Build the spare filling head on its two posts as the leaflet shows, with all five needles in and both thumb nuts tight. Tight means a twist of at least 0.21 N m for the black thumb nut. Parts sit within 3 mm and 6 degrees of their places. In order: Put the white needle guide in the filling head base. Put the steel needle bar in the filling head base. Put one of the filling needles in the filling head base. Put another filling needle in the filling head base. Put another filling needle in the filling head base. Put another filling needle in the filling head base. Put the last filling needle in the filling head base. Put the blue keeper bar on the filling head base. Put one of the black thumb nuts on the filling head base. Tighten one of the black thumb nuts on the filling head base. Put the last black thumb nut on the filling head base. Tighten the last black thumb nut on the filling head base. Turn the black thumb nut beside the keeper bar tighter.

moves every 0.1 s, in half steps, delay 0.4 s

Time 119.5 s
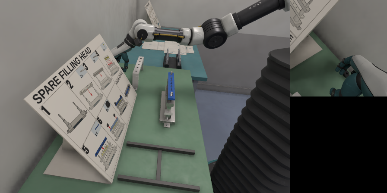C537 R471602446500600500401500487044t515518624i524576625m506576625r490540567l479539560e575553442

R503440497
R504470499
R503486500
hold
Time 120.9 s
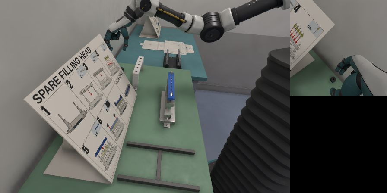C537 R471577446500600500401500487044t515518624i524576625m506576625r490540567l479539560e573549447

R527498529500508500500 B497489520
R528496531500508500500 B497488522
R531494531500510500500 B497487523
R530494532500510500500 B497487523
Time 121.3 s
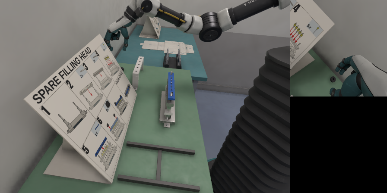C537 R471577446500600500401500487044t515518624i524576625m506576625r490540567l479539560e573550454

R530496532500510500500 B497487523
R531496531500510500500 B497487523
R528496531500510500500 B497487522
R527496529500508500500 B497488521
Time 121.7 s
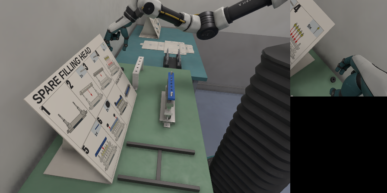C537 R471577446500600500401500487044t515518624i524576625m506576625r490540567l479539560e572550463

R525496526500508500500 B497489519
R525496524499508498500 B497490518
R522496520499506498500 B498491516
R518496519500506500500 B498492513
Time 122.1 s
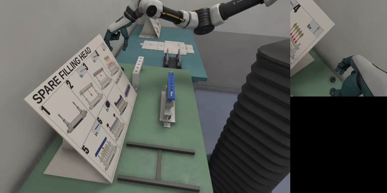C537 R471577446499600500401499487044t515518624i524576625m506576625r490540567l479539560e570547474

R513496513 B498494510
R511498509500504500500 B499496508
R508496504 B500497505
hold
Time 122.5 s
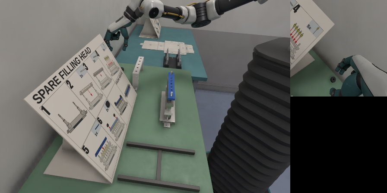C537 R471577446500600500401500486044t515518624i524576625m506576625r490540567l479539560e568541483

hold
hold
R502498499
R495510504
